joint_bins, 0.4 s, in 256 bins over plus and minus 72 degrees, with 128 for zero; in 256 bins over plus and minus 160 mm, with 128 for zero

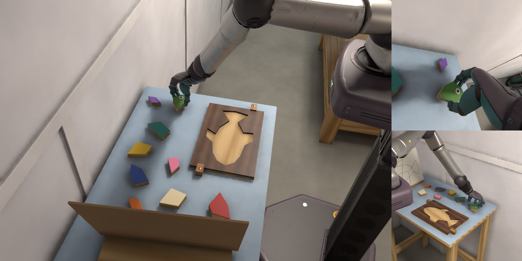R joints -26 81 -31 83 -8 -5 64, 639 -15 40, 0 0 -100, 87 -50 0, 46, tips 15 17 124, 23 79 125, 6 77 125, -9 41 58, -21 40 53. Torso joints 881. Base. Camera 204 923 909, 26 -66 -71, -92 -38 1

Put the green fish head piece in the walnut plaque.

125 116 130 156 101 90 110 82 127 128 128 128 128 128 128 128 128 127 129 127 128 129 127 128 128 128 128
